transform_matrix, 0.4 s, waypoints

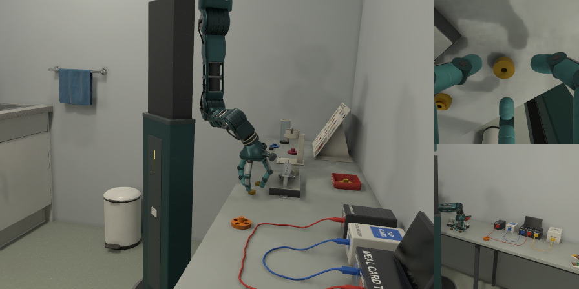R 63 -303 39, 0 0 -100, -91 42 0, 59, tips 0 -38 152, 32 19 153, -33 19 152. Base. Camera -788 -1301 453, 56 80 -21, 83 -56 4
matrix: -0.424 -0.906 0.002 0.063 -0.906 0.424 -0.003 -0.303 0.002 -0.003 -1.000 0.039; gripper: 0.059; thumb: 0.000 -0.038 0.152; index: 0.032 0.019 0.153; middle: -0.033 0.019 0.152
base: 0.000 0.000 0.000

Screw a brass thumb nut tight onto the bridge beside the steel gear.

matrix: -0.423 -0.906 0.002 0.066 -0.906 0.423 -0.003 -0.304 0.002 -0.003 -1.000 0.019; gripper: 0.028; thumb: 0.000 -0.021 0.152; index: 0.017 0.010 0.153; middle: -0.019 0.011 0.152
